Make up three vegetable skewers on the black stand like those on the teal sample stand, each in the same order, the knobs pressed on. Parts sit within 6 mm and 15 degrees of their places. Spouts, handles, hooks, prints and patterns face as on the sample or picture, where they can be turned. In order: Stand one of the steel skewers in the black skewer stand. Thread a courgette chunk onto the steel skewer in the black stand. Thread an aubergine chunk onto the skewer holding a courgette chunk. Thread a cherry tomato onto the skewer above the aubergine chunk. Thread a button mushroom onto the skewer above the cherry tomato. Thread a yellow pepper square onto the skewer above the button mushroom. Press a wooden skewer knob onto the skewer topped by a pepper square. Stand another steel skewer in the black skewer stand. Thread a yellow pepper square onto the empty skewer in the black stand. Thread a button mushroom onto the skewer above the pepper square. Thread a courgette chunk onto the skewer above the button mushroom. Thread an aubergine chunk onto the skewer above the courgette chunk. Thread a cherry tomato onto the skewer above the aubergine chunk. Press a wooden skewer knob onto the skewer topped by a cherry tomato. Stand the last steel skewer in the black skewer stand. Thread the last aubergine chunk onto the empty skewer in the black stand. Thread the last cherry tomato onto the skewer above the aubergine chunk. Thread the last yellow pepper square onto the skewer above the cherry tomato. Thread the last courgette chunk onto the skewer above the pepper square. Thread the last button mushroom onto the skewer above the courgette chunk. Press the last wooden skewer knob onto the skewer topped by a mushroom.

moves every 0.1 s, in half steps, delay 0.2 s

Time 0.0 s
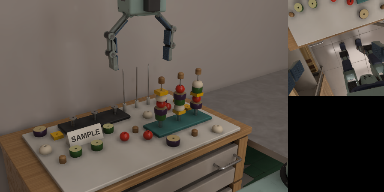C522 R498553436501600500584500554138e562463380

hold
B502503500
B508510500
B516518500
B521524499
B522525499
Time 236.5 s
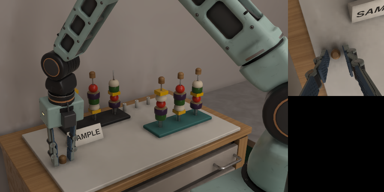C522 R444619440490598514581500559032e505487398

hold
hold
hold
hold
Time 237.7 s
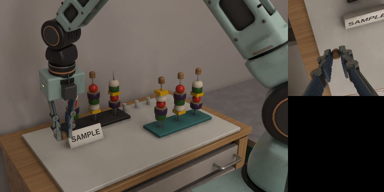C522 R446599444489598514581500559018e513480396

R528432573
R531440581
R532450586
R535456590
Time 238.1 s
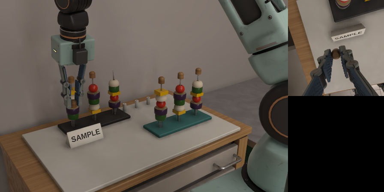C522 R451583458489598514581500559018e521476399

R537464591
R537466594
R537468595
R537470595
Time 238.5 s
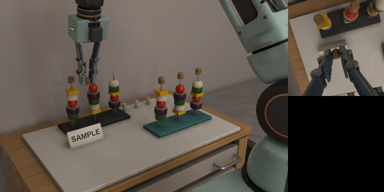C522 R459573478490599514581500559018e524477406

R537474595
R538476596
R535484590
R530492578
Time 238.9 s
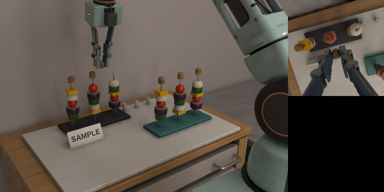C522 R467567499490599513581500559018e525483417

R520504555
R512512532
R504510514
hold
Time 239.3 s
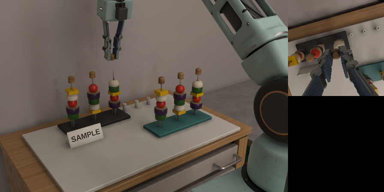C522 R473566513489599513581501559018e525491428

R500500500
hold
R501502498
R503512495
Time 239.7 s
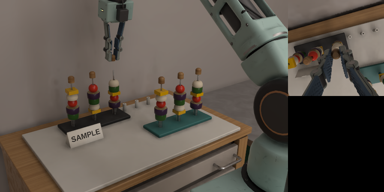C522 R473567514489598514581500559018e525492429

R502522492
R501526494
R502528496
R501526498
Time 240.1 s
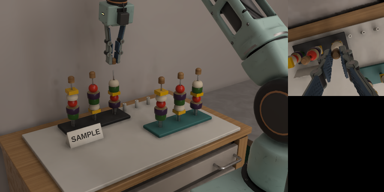C522 R474570513489598514581500559018e526491428

R500524500
R501524498
R503524495
R502520496
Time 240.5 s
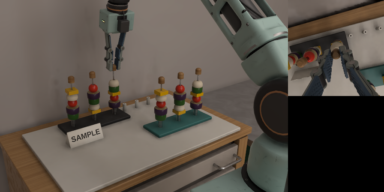C522 R474576513489598514581500559018e525491428

R502526496
R501534498
R501540498
R502540496
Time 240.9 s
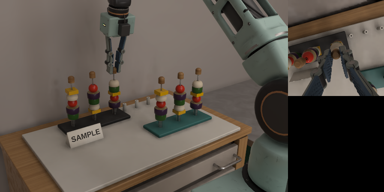C522 R474578512488598515581500559018e526491428

R501538498496500495500
R501534498
hold
R503524499
